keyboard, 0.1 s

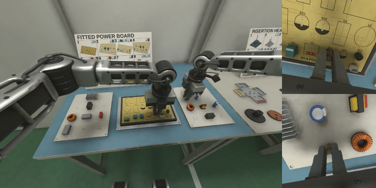R 242 398 366, 0 100 0, 10 0 -99, 11. L 72 388 266, 0 100 0, 100 0 10, 11. Base. Head -2 46. Camera 430, 0 72 70, 100 0 0

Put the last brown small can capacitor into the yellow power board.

R> x11 L> x11
